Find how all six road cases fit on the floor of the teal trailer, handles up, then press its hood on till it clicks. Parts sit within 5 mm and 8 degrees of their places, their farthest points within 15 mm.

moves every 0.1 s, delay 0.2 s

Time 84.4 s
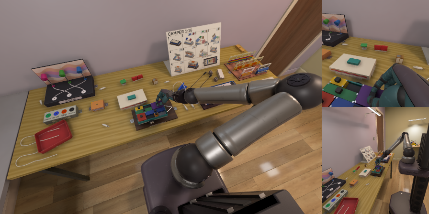C556 R496661364444581483466496594001t516535624i516558626m507545565r490542558l479541552e593568308

hold
hold
Rt500504499i501495499
Rt500501500i500499500
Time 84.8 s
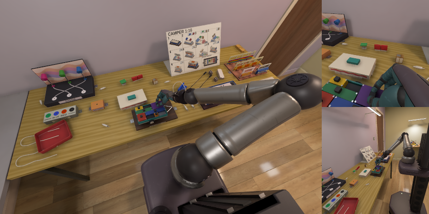C556 R496662364444581483466496594001t516535624i516558626m507545565r490542558l479541552e593568309

Rt500498500i500502500
Rt500496500i499504500
Rt500495499i499506499m500500501r500500501l500500501
Rt499495499m500501503r500499504l500500503
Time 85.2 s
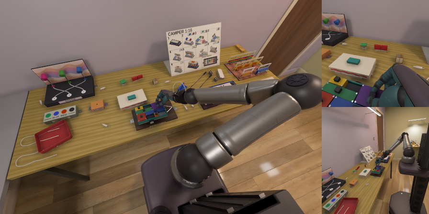C556 R496662364444581483466496594003t516534625i516560626m507545565r490542558l479541552e593568309

Rt499498500i500502499m500501504r500499505l500499503
Rt499500500m500499506r500499505l500500503
Ri500499500r500499503l500500502
Rt499501500m500499504r500500502l500500502
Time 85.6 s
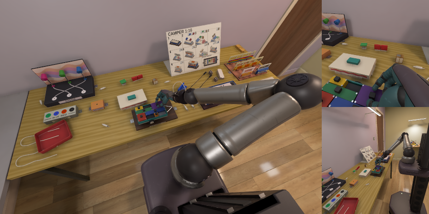C556 R496662364444581483466496594010t516529624i515564625m507545569r490541563l478540555e593568309

hold
Rt499501500r500500501
Rl500499501
hold
R500498499t499499501i500501500
R500492499l501500501
R497485501t499489500i500510500
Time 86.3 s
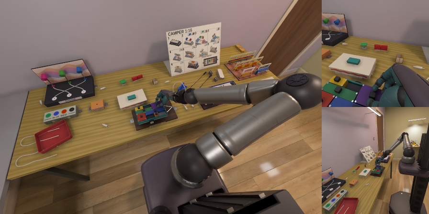C556 R496662364444581483466496594008t515530624i515564625m507544574r490540566l478540558e593568309

R490479507499499502500t500488500i500512500
R481479515498499503500l500499501
R470483525497499505500
R460489533497499506500
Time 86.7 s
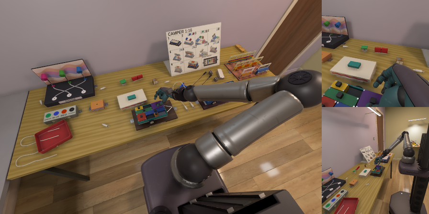C556 R494657366443580483466496594024t514520625i515574625m507544574r490540566l479540559e591565308

R454496537496498506500
R452501537496498505500
R452507534497499505500
R455512529498499504500
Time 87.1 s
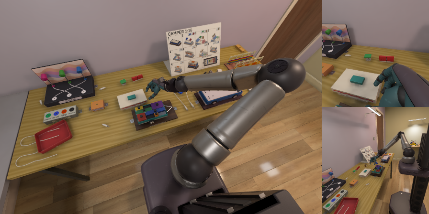C556 R480653377439576478464498593027t514517625i515576625m507544574r490540566l478539560e583565319

R462517519498500503500
R470519511498500502500
R480517503499500502500
R488513500
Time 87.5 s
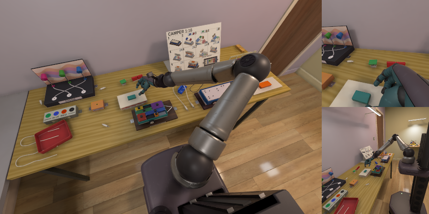C556 R465657386436572474463500593027t514517625i515576625m507544574r490540566l478539560e573572334

R495507499
R498503499
hold
hold
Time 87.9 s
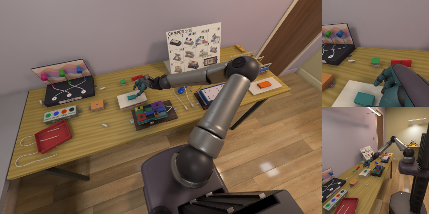C556 R461662387435571474463500593027t514517625i515576625m507544574r490540566l478539560e571578340

hold
R496502498
R492506496
R488510495
R486513494
